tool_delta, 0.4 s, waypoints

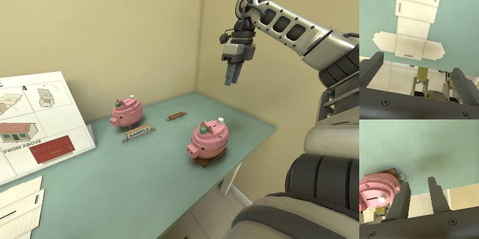R 197 140 457, 0 100 0, 80 0 60, 30. L -334 126 21, 0 100 0, 82 0 57, 110. Base. Head -35 35. Camera 368, 0 57 82, 100 0 0

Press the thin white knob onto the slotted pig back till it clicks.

done
